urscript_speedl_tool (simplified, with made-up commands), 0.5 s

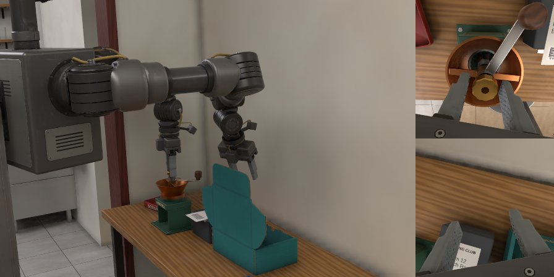R 99 465 1684, 24 91 35, 82 0 -57, 60. L -140 473 1777, 0 100 0, 29 0 -96, 38. Base. Camera 664, -1 20 98, 100 4 0

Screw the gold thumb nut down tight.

right: speedl(in_tool([0.000, 0.000, 0.000, 0.00, 0.00, 0.00]), a=5)
right: rq_move(115)
left: speedl(in_tool([0.000, 0.000, 0.000, 0.00, 0.00, -2.09]), a=5)
left: rq_move(167)
set_base([0.000, 0.000, 0.000])
